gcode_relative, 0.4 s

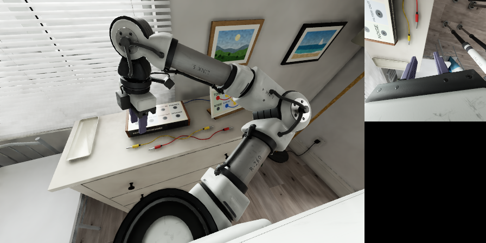R 525 47 229, -4 22 -98, -90 -43 -6, 43. Base. Head -15 47. Camera 247 -20 506, 66 -17 -73, -25 -97 0

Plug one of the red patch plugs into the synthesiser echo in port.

G91 G1 X15.8 Y-14.4 Z-57.5 A13.0 B5.2 C-5.5 S37.5
